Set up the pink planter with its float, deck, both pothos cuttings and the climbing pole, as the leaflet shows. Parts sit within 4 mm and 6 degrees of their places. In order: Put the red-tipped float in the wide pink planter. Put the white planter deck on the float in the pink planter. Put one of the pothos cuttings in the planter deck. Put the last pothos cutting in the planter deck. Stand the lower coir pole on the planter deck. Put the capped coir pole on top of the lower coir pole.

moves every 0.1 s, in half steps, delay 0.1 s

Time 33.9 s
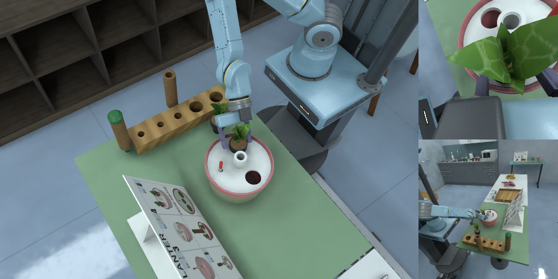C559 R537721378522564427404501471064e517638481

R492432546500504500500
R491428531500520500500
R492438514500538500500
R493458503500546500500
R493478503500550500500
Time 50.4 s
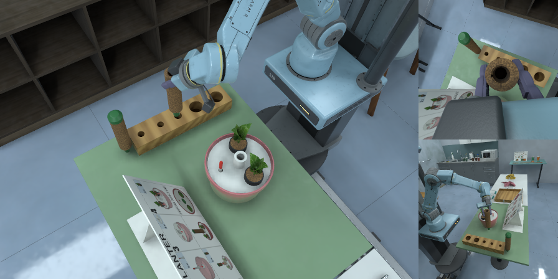C559 R480675394435571528540500591038e552610446

R567488414500476500500
R579488422500476500500
R588488429500476500500e526492485
R593488442500476500500
R598490449500476500500
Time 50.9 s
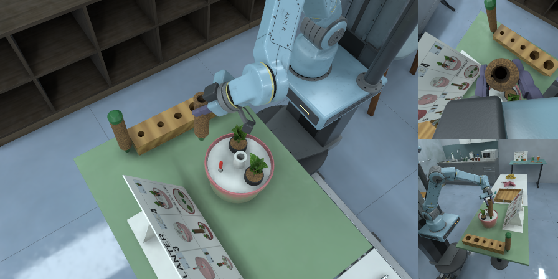C559 R502672369430571511516500599038e558610439

R603492456500478500500
R597496462500480500500
R573508474500486500500
R547518484500490500500
R522516491
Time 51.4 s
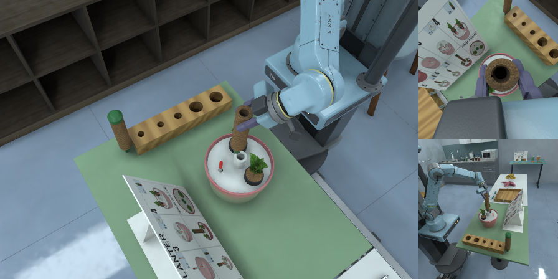C559 R526672360429571499498500600038e568607437

hold
hold
hold
R500506500499500498500
R499512498
R497520499
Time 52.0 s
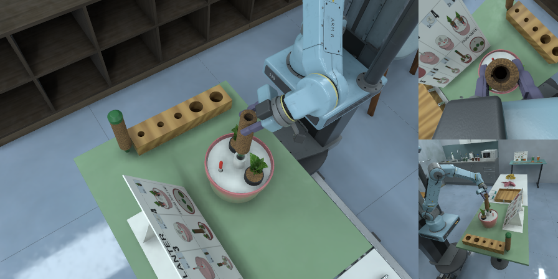C559 R528674359430571497497501600038e568607436

R500528500
R500536500
R500542500
R500536500
R501524502
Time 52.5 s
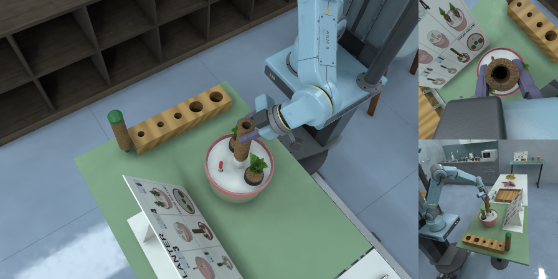C559 R528683359430571498497500600038e566609433

R500512500
R500504500
hold
hold
R500504500499500498515
hold
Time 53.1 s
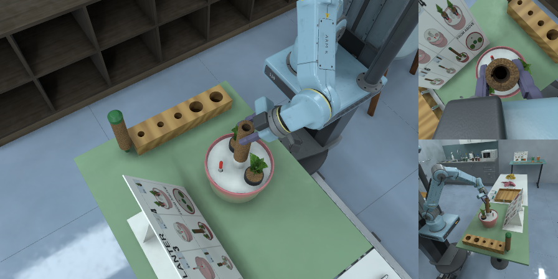C559 R528685359429571497497501600038e566610432

R498504501500500500500
hold
hold
hold
R519480495500500500509
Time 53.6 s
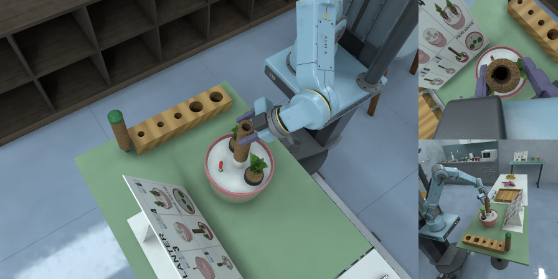C559 R528685359430571497497501600054e565610432

R538458492e518490508
R546434493
R534424504
R496436529
R453464557
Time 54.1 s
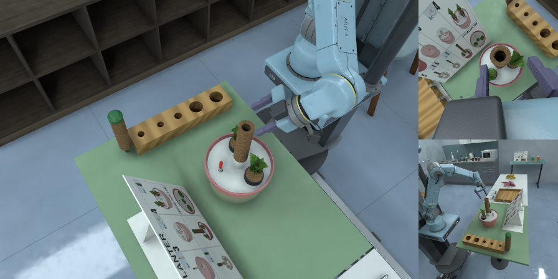C559 R536671359430571497497501600063e571606436

R427498571
R427524571
R422538565500498500500
R416540559
R414540549
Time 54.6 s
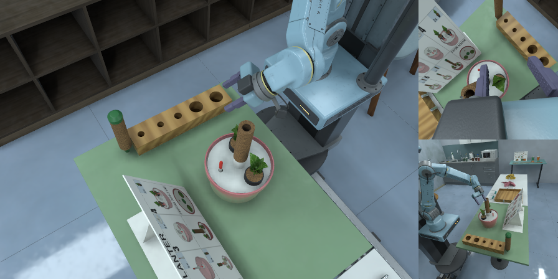C559 R516674377430571497496501600063e571601449

R410542539
R404544529e438524505
R403542521
R400542513500498500500
R401540504
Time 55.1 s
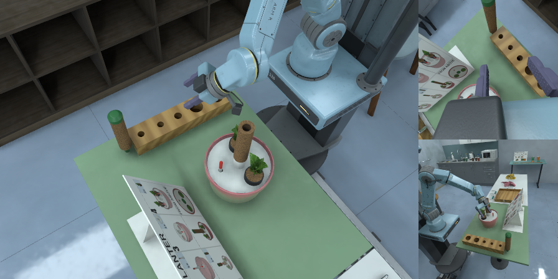C559 R490685385430571497496501600063e558606451

R398540497
R398540492
R402538487
R407534483
R424528482e446552487
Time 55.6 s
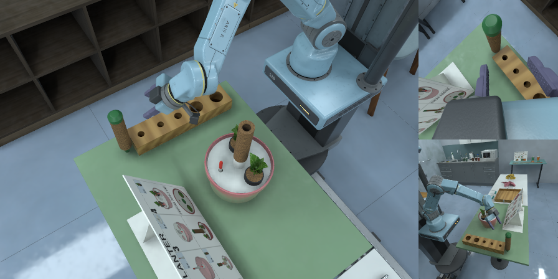C559 R463696384430571496495501600063e538620448

R447520486e460542492
R471510492
R492502497501498502500
hold
hold
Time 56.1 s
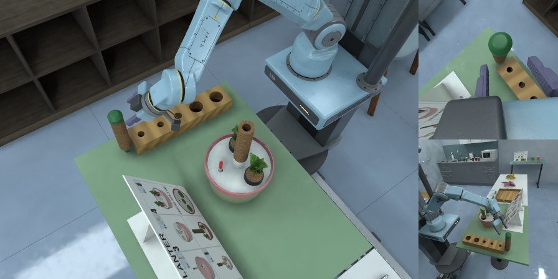C559 R453700382429571496494500600063e530629446

R482516498
R463534499500502500500
R451546502
R456542502
R463536504
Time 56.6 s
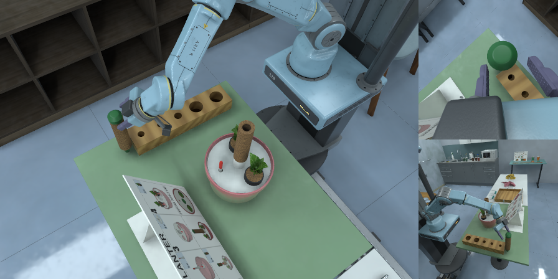C559 R447706382430571497495500600063e525635444

R469530503
R484516502
hold
hold
hold
R500500500500500500468
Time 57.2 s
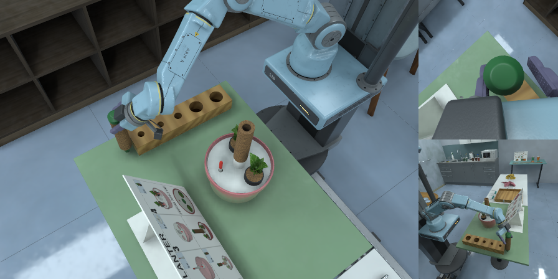C559 R440712382429571496495500600063e521641443

hold
hold
hold
hold
hold
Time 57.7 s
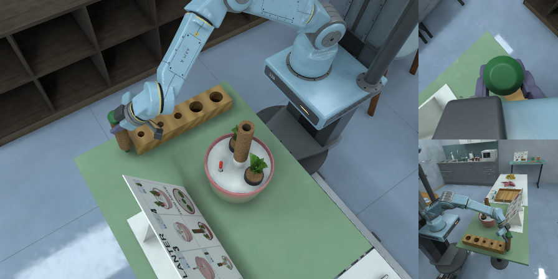C559 R440712382429571496495500600040e521641443

hold
hold
hold
hold
R500472500
R502442499
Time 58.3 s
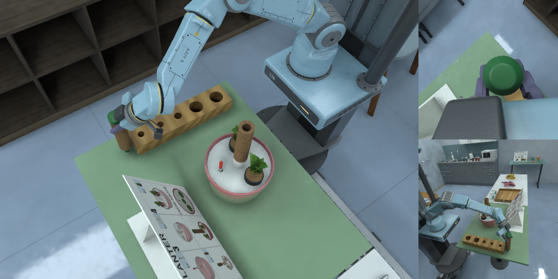C559 R440712382429571496495500600039e521641443

R510416498
R517402495500498500500
R535398491500496500500
R551404489500494500500
R564414483500494500500
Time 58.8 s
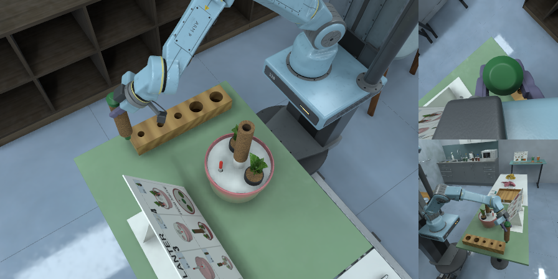C559 R446688381430571495493501600039e528631446

R576418479500492500500
R582430479500490500500
R586436477500490500500
R589436476500492500500
R589438476502492499500e549462511
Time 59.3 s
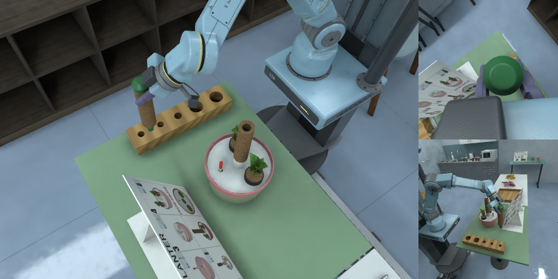C559 R465669376430571489486501599039e542616450

R587440477502490499500
R589438476500490500500
R589438476500490500500
R587438477499490498500
R587438477499492498500
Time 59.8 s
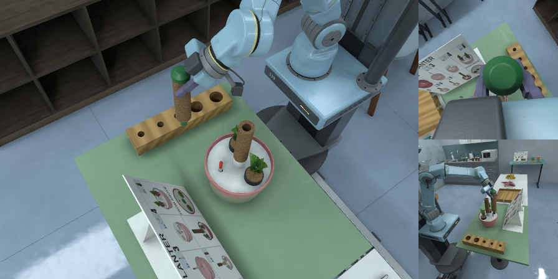C559 R490652369431571483477500597039e557606452

R587438475500492500500
R590438473500490500500
R591442475500490500500
R593450474500490500500
R591464475500490500500
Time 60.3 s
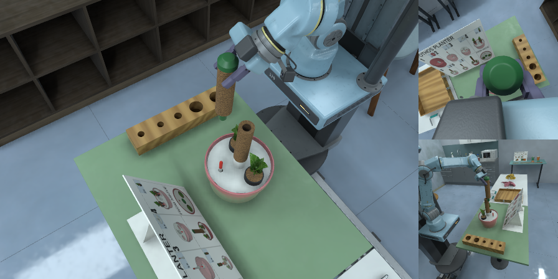C559 R515636363433571477468501595039e570600453

R564496483
R533524491500496500500
R509526496
hold
hold
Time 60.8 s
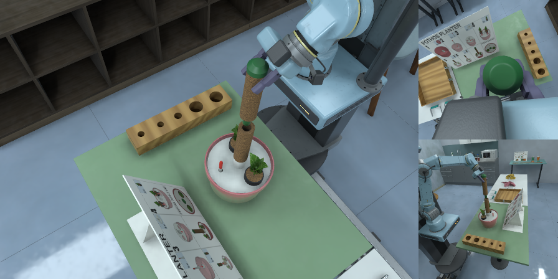C559 R529635359435571474463501593039e576599453

hold
R500506496
R502514493
R500522494
R499528498
R500536500
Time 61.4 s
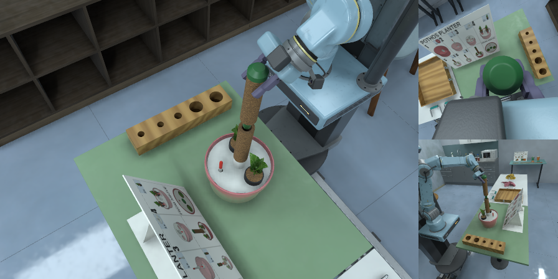C559 R529638358435571474463501593039e575599452

R501542502
R501536502
R500524500
R500512500502500499500
hold
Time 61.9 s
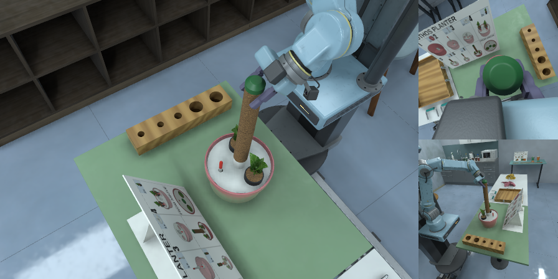C559 R529647358434571474463501593039e574600452

hold
R500504500500500500514
hold
hold
hold
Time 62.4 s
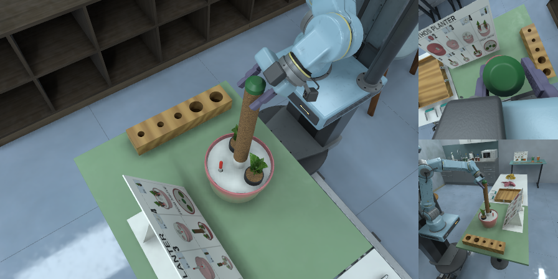C559 R529647358434571474463500593052e574600451

hold
hold
R516484502
R534466506
R552450518
R561444530
